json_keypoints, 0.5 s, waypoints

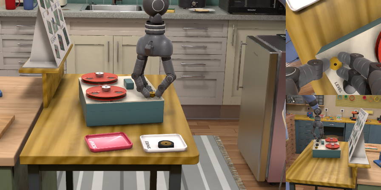R 580 58 103, 0 0 -100, 99 -14 0, 11, tips 0 -17 177, 15 17 178, -15 17 178. Base. Camera 355 1443 512, 18 -94 -29, -98 -19 2
{"arm": {"points": [580.6, 58.3, 223.2, 565.0, 60.1, 103.2, 596.0, 55.8, 103.2], "thumb": [0.0, -17.1, 176.5], "index": [15.2, 16.6, 177.8], "middle": [-15.2, 16.8, 177.7]}, "base": [0.0, 0.0, 0.000]}

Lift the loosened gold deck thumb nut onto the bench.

{"arm": {"points": [581.2, 57.3, 229.3, 570.9, 57.2, 109.3, 590.9, 57.0, 109.3], "thumb": [0.0, -8.0, 173.0], "index": [15.2, 11.0, 175.6], "middle": [-15.2, 10.9, 175.6]}, "base": [0.0, 0.1, -0.001]}
